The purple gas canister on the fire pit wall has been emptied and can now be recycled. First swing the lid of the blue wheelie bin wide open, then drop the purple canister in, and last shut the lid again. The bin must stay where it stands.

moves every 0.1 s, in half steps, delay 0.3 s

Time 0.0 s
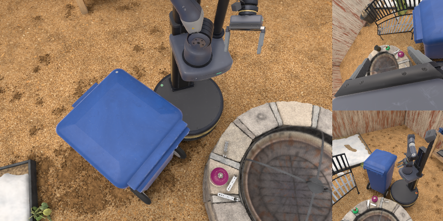C566 R564682396489557418412533535110e489637461

hold
R497500496500502498500
R493500493501504496500
R486500486503510491500
R476502477502516488500
R467502469503522483500
R459504462504528477500
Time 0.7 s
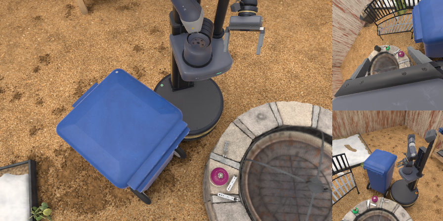C566 R563682395489558419414535537110e489637463

R453504457504534473500
R451504457504534473500
R451504459504534473500
R449506460502536471500
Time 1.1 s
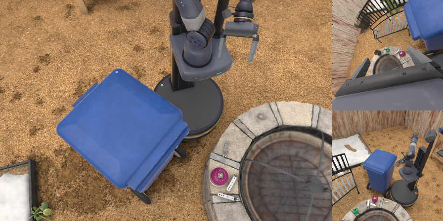C566 R555683388483562423428546553110e492638473

R447508460502536471500
R447508462502534471500
R445510462502534471500
R445510462502534473500
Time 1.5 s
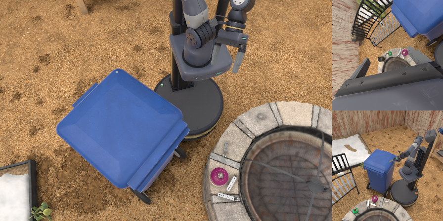C566 R544684379477568430456557569110e504637485

R444510464500534472500
R442514467500534472500
R440514469500534472500
R439514471500534472497
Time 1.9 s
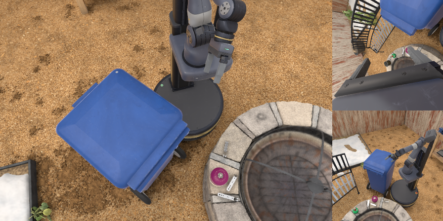C566 R532686372475574437488562577110e519634488

R437516476498534472500
R436516478497534470495
R435516484497534470500
R436514490497532470496
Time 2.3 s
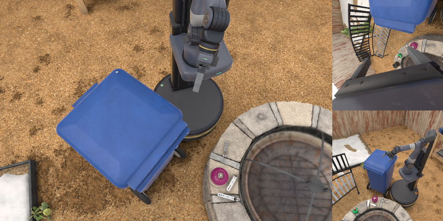C566 R519690365477579443522562575107e531631483

R435514496495532470500
R431516501495534470496
R432518505496534472500
R433518509495532470497
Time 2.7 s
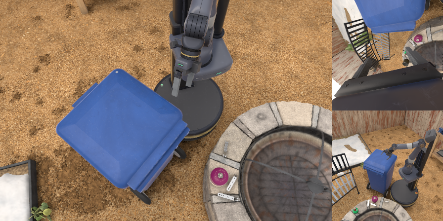C566 R505693363482582446554555564100e538629475

R433518513495532470500
R430518515495532470496
R430520517493532471500
R428522522493532469496
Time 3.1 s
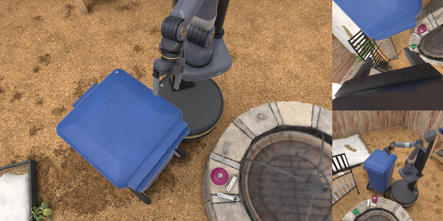C566 R490697364487583446579541546093e541627466

R429522525493530469500
R427524526493530469497
R427526528493530469500
R430528531493530469496
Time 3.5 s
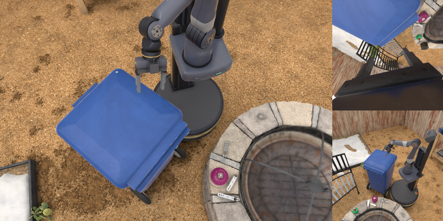C566 R475702369494583444595523523085e538626457

R428530534493530469500
R429530536493530469496
R427532538491530467500
R425534540491530467496
